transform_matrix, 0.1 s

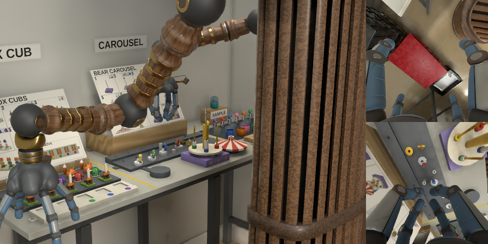R 738 -150 969, -1 -1 -100, -45 89 -1, 26, tips 0 -23 179, 23 0 179, 0 23 179, -23 0 179. L 249 653 900, 0 0 -100, 0 -100 0, 195, tips 0 110 179, 110 0 179, 0 -110 179, -110 0 179. Base. Camera -886 1140 1487, 73 -63 -25, -65 -76 0
right matrix: -0.894 -0.448 -0.007 0.738 -0.448 0.894 -0.013 -0.150 0.012 -0.008 -1.000 0.969; gripper: 0.026; thumb: 0.000 -0.023 0.179; index: 0.023 0.000 0.179; middle: 0.000 0.023 0.179; ring: -0.023 0.000 0.179
left matrix: 1.000 0.000 -0.002 0.249 0.000 -1.000 0.001 0.653 -0.002 -0.001 -1.000 0.900; gripper: 0.195; thumb: 0.000 0.110 0.179; index: 0.110 0.000 0.179; middle: 0.000 -0.110 0.179; ring: -0.110 0.000 0.179
base: 0.000 0.000 0.000

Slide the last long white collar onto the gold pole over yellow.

right matrix: -0.887 -0.462 0.007 0.750 -0.462 0.887 -0.003 -0.147 -0.005 -0.006 -1.000 0.924; middle: 0.000 0.022 0.179; ring: -0.022 0.000 0.179
left matrix: 1.000 0.000 -0.002 0.249 0.000 -1.000 0.002 0.653 -0.002 -0.002 -1.000 0.900
